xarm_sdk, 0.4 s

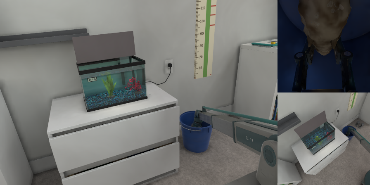R 918 -286 70, -8 35 -93, -88 -47 -10, 35. Camera -176 530 1061, 88 -30 -37, -35 -93 -8
arm.set_servo_cartesian([918.2, -286.3, 70.1, -173.9, 20.1, -59.8])
arm.set_gripper_position(308)

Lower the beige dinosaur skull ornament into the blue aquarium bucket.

arm.set_servo_cartesian([918.2, -286.3, 57.5, -173.9, 20.0, -59.7])
arm.set_gripper_position(173)
